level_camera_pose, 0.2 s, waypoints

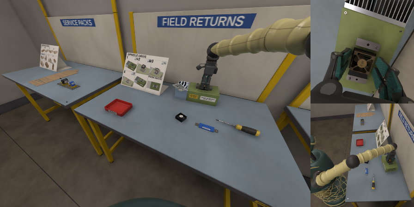R 360 360 721, 0 100 0, 37 0 93, 65. Base. Camera 477, 0 59 81, 100 0 0
R590590430500600500537500593065 B500500500

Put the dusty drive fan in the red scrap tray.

R590590430500600500537500593037
